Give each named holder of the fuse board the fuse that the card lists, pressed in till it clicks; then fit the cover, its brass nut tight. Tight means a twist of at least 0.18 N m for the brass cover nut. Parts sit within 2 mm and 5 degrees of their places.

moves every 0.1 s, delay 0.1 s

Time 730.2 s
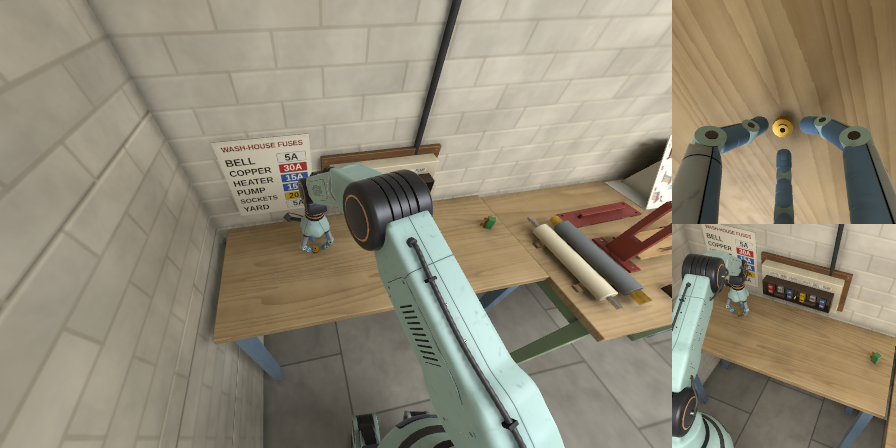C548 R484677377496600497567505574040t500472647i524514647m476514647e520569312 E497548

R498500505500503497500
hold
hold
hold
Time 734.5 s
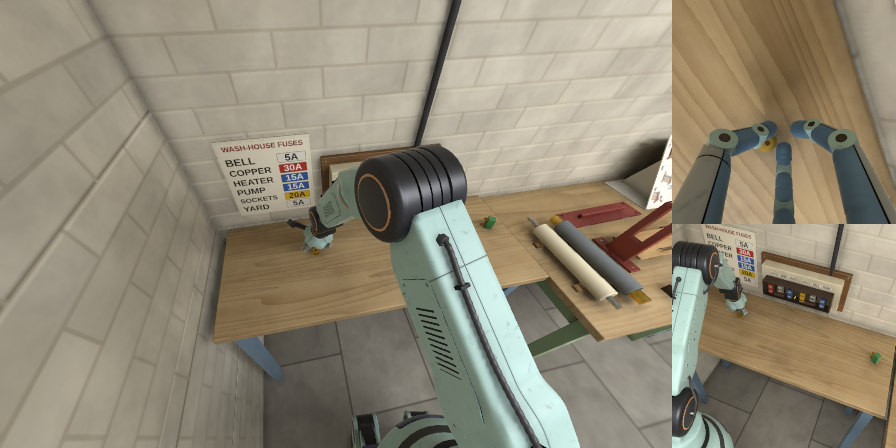C548 R484676378480591535572490569019t500483647i515508646m485508646e523554305 E497548

hold
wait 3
R501499499497500498500t500490499i509506500m491505500
R501499497492500496500
R501498496488499493500t500492500m492505500
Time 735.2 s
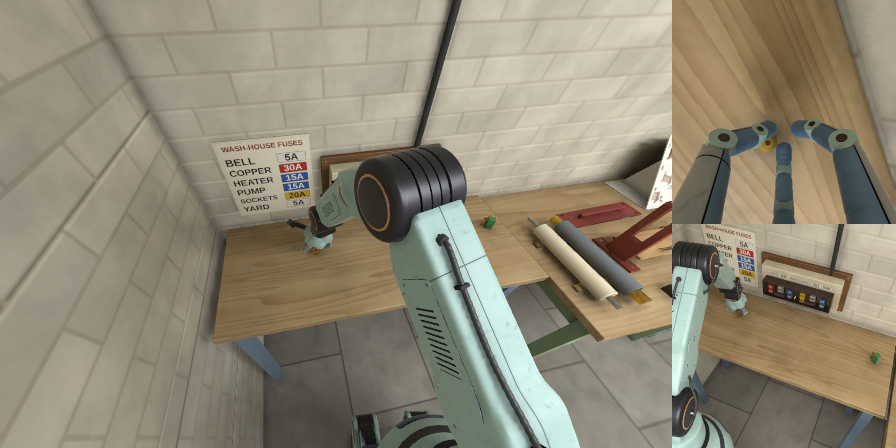C548 R484676378481592533572490569023t500480647i517509647m484509646e523554305 E497548

R501498496485499491500
R501498496484499490500
R501498495484499490500
R500498496487500492500
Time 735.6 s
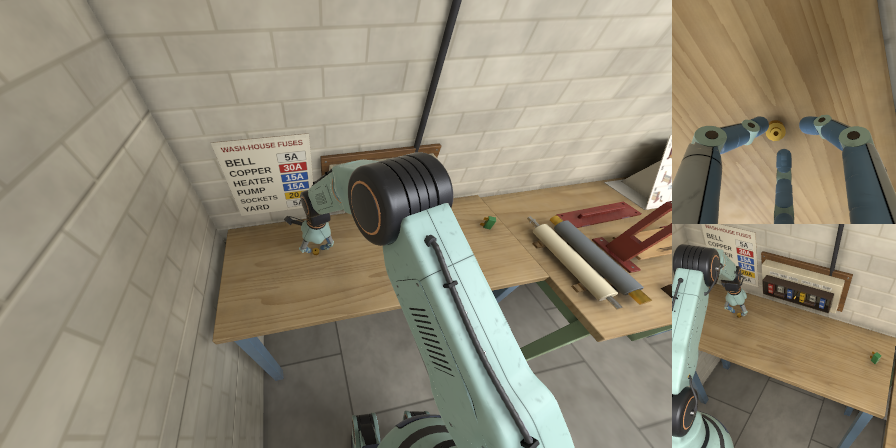C548 R485676376492599513570496571040t500472647i524514646m476514646e521559308 E497548

R500499498492500495500
R500500499496500497500
hold
R500501500
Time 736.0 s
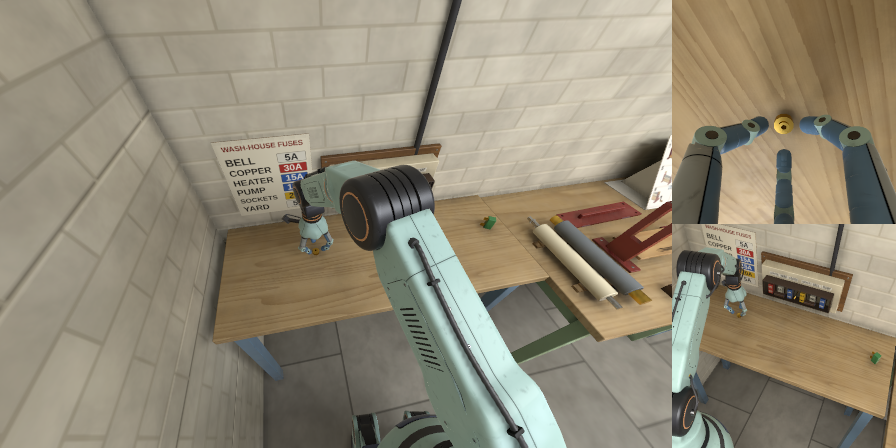C548 R485675374500600499570500572040t500472647i524514647m476514646e519564310 E497548

hold
hold
hold
R500502500
R500505500
